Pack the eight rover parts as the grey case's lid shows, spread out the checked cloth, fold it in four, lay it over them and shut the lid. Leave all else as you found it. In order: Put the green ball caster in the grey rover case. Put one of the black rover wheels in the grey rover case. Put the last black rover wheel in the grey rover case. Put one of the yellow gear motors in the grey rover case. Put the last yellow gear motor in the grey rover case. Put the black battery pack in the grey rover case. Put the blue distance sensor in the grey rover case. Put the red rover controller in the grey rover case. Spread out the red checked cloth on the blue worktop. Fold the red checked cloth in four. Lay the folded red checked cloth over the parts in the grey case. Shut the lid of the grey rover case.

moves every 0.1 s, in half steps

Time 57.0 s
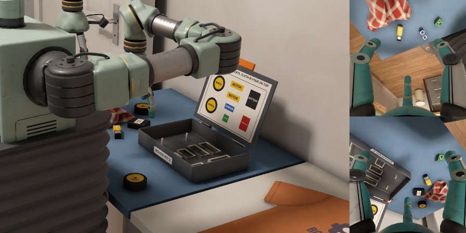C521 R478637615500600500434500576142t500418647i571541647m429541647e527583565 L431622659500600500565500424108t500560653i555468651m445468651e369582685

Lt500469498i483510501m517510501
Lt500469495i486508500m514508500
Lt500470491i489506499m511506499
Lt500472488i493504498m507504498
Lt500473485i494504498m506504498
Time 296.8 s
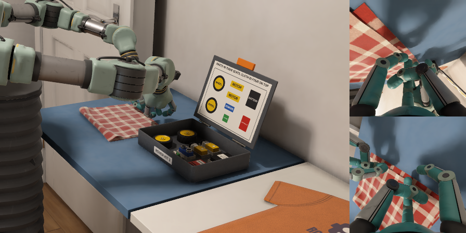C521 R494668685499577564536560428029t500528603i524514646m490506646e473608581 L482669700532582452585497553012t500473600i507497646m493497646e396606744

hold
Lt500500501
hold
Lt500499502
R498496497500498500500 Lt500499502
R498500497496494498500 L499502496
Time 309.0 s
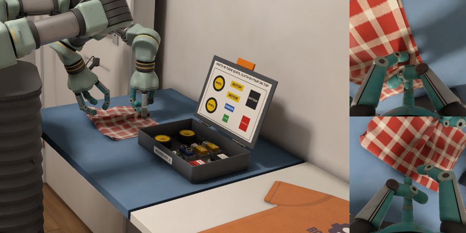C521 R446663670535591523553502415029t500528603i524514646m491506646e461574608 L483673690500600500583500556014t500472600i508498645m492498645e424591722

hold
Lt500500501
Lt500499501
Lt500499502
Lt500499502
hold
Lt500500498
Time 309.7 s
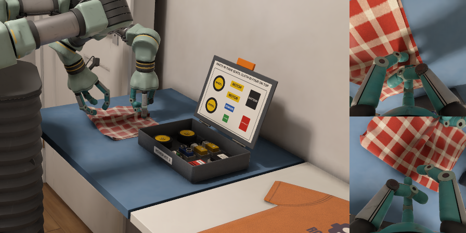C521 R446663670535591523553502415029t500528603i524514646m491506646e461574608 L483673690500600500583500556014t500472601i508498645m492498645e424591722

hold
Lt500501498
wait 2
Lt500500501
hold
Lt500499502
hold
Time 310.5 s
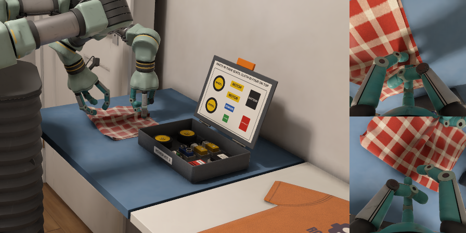C521 R446663670535591523553502415029t500528603i524514646m491506646e461574608 L483673690500600500583500556014t500472602i508498645m492498645e424591722

hold
Lt500501498
hold
hold
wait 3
Lt500499501
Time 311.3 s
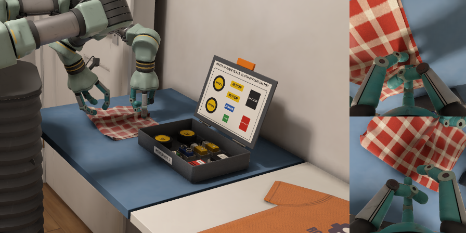C521 R446663670535591523553502415029t500528603i524514646m491506646e461574608 L483673690500600500583500556013t500473600i508498645m492498645e424591722

Lt500499502
Lt500499502
hold
Lt500501499
Lt500501498
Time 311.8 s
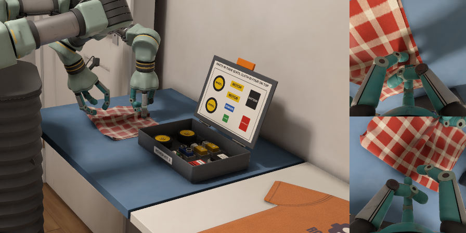C521 R446663670535591523553502415029t500528603i524514646m491506646e461574608 L483673690500600500583500556014t500472601i508498645m492498645e424591722

Lt500501498
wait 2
Lt500500501
hold
Lt500499502
R500498497501504502500 L499496498t500499502
R502496499505514504500 L499492498
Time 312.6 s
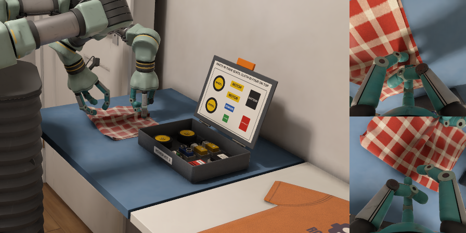C521 R446663670535591523552502415029t500528603i524514646m491506646e461574608 L483673690500600500583500556014t500472602i508498645m492498645e424591722

R504496499509528508500 L499488498t500500498
R507494502514544512500 L499482498t500501497
R508492504519558516500 L498480497
R511490504521570519500 L498476497
R512490506525576521500 L498476497
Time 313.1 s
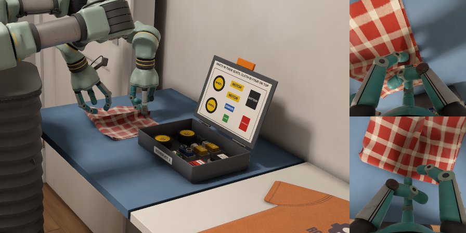C521 R448662671534592522523514404029t500528603i524514646m491506646e463577606 L483670690500600500583500556013t500473599i508498645m492498645e424589722

R512488506525580521500 L495472496t500500501
R512490506525580521500 L495472496
R512490506525580521500 L495468496t500499502
R512490506525580521500 L495468496t500499502
R512490506527580523500 L494466495
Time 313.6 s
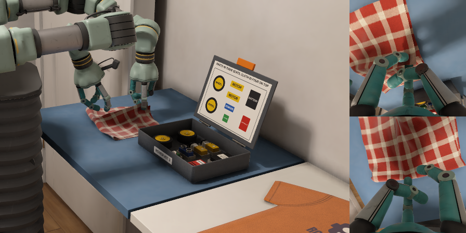C521 R450661673532593520470530409029t500528603i524514646m491506646e465584604 L483665690500600500583500556014t500472602i508498645m492498645e423586723

R512490503525580521500 L492468496t500500499
R511490504524576522500 L492468496t500501498
R510490503521570519500 L493470498
R510492503519558516500 L494470495
R507492502514544512500 L494474495
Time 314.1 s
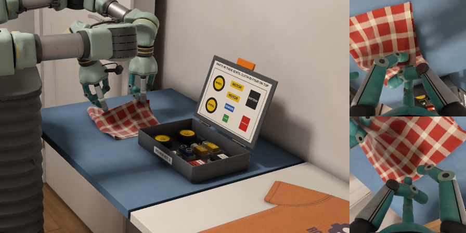C521 R453659674529594519430534438029t500528603i524514646m491506646e467590602 L482660689500600500583500556013t500473600i508498645m492498645e422583724

L496480495
R502496499505514504500 L498486497t500499501
Lt500499502
hold
hold
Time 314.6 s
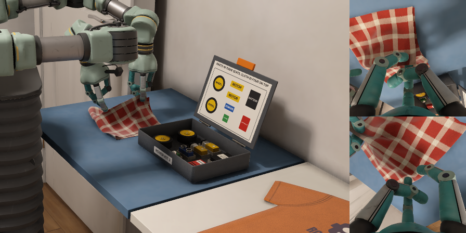C521 R453659674528594519424534445029t500528603i524514646m491506646e467592601 L481658689500600500583500556014t500472601i508498645m492498645e422582724

Lt500501498
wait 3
Rm498501500
Rm493503499 Lt500500501
Rm493503499 Lt500499501
Rm492504500 Lt500499502
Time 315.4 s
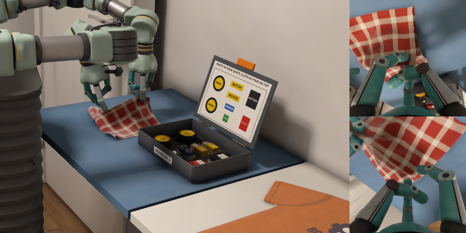C521 R453659674528594519424534445033t500528603i524514646m485508645e467592601 L481658689500600500583500556014t500472601i508498645m492499645e422582724

Rm491506501 Lt500499502
Rm491505501
Lt500501498
hold
hold
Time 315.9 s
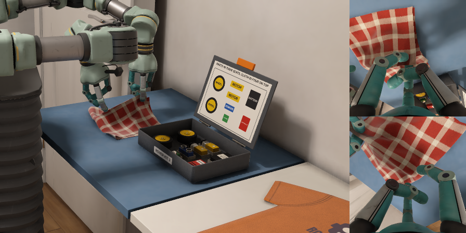C521 R453659674528594519424534445040t500528603i524514646m476514646e467592601 L481658689500600500583500556013t500472600i508498645m492499645e422582724

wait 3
Lt500499501
Lt500499502
Lt500499502
hold
Lt500501498
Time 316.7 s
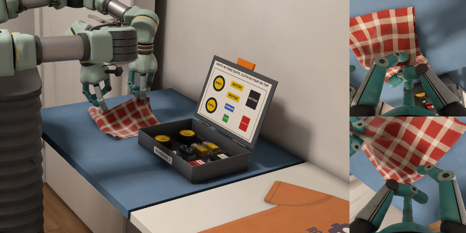C521 R453659674528594519424534445041t500528603i524514646m475514646e467592601 L481658689500600500583500556014t500472602i508498645m492499644e422582724

hold
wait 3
Lt500500501
Lt500499501
Lt500499502
Lt500499502
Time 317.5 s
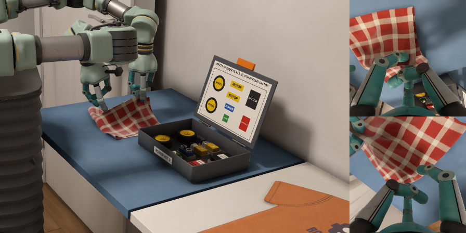C521 R453659674528594519424534445041t500528603i524514646m475514646e467592601 L481658689500600500583500556014t500472601i508498645m492499644e422582724

hold
Lt500501498
hold
hold
hold
hold
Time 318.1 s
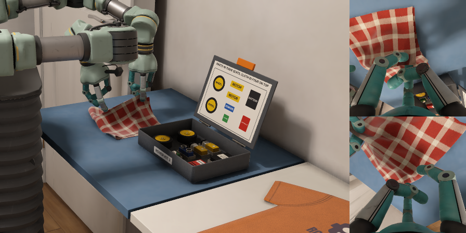C521 R453659674528594519424534445041t500528603i524514646m475514646e467592601 L481658689500600500583500556013t500473600i508498645m492499644e422582724

Lt500500501
Lt500499501
Lt500499502
Lt500499502
Ri505503500m495503500
Lt500501498
hold
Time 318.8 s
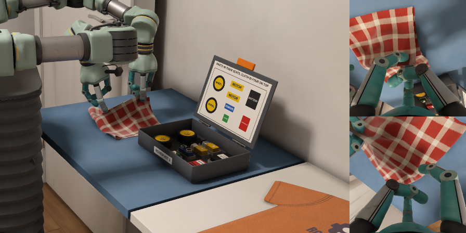C521 R453659674528594519424534445046t500528603i528516646m471516647e467592601 L481658689500600500583500556014t500472601i508498645m492499644e422582724

hold
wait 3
Lt500499501
Lt500499502
Lt500499502
hold
